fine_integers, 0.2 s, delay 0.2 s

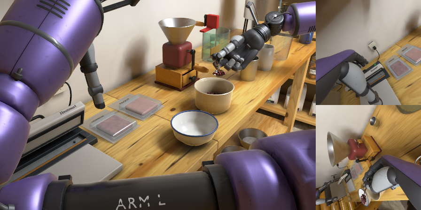R 636 -305 170, -3 100 5, 59 6 -80, 0, tips 26 72 217, 41 88 218, 11 88 218, -18 75 98, -39 73 89. L 736 333 248, 0 0 -100, -100 0 0, 168, tips 26 19 216, 37 -182 218, 7 -183 219, -22 -184 213, -49 -181 180. Camera 86 727 613, 57 -65 -50, -77 -64 -3
63602,-30514,17036,-14515,-5037,-4855,0,2645,7154,21664,4111,8778,21760,1091,8846,21844,-1780,7510,9817,-3850,7325,8885,73647,33256,24818,-22228,22178,62,16800,2646,1863,21617,3682,-18246,21827,700,-18301,21924,-2187,-18392,21277,-4900,-18082,17997

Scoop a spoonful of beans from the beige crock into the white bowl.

63060,-26882,18334,-14698,-5087,-4801,0,2356,8943,21029,3908,8056,21465,964,7553,21149,-1802,7489,9847,-3762,7318,8879,73641,33284,24816,-22226,22177,44,16800,2646,1863,21617,3682,-18246,21827,700,-18301,21924,-2187,-18392,21277,-4900,-18082,17997
